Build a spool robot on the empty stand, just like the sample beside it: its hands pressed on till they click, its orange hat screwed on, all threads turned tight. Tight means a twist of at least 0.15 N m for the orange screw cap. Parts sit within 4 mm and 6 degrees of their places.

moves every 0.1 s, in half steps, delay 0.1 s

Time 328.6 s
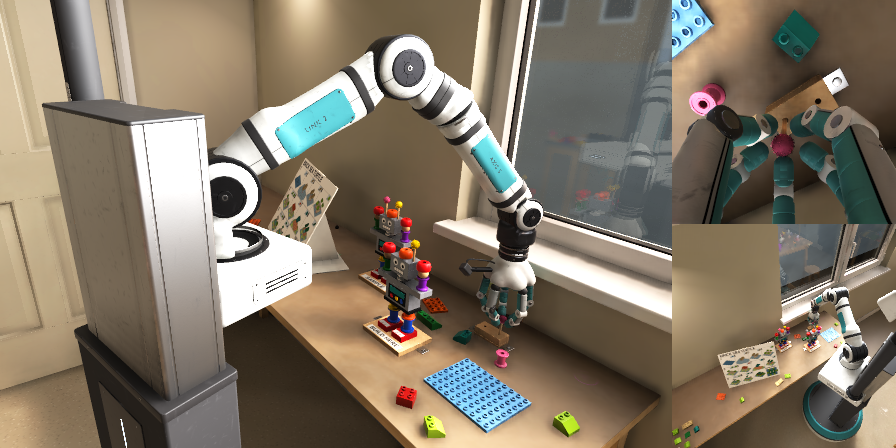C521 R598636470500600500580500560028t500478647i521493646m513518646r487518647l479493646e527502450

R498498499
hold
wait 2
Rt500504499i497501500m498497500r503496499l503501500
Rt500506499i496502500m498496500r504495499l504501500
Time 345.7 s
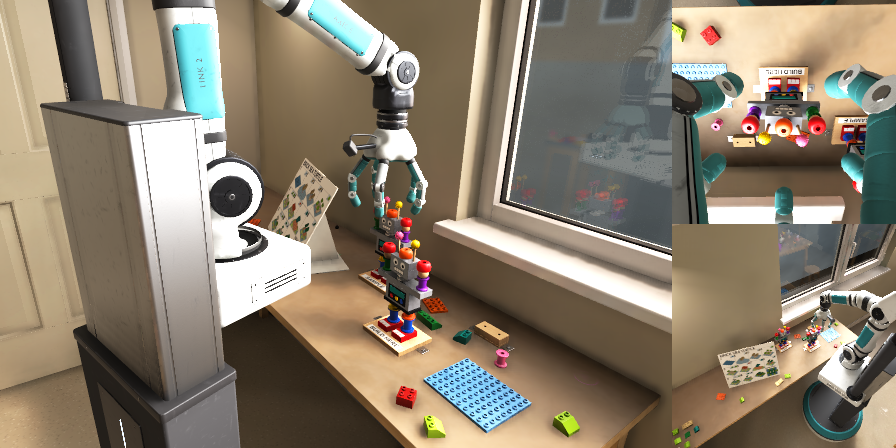C521 R529567469500600500535500594109t500437647i560481647m537550647r463550647l440481647e447462426

hold
hold
hold
hold
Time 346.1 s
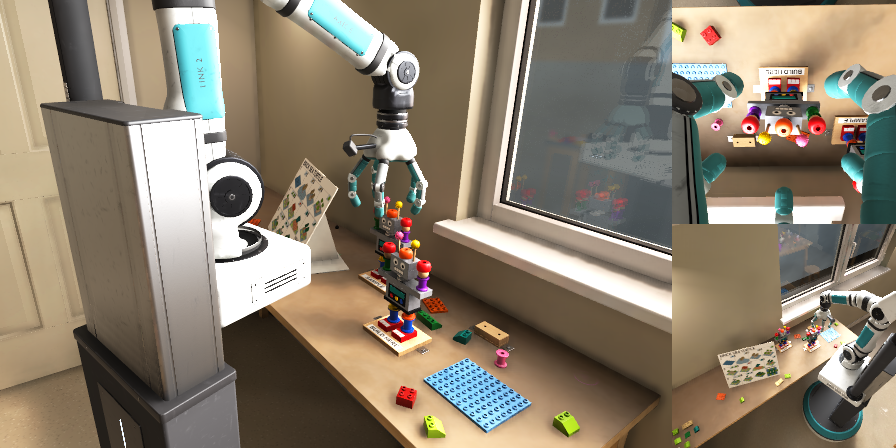C521 R529567469500600500535500594109t500437647i560481647m537550647r463550647l440481647e447462426

done
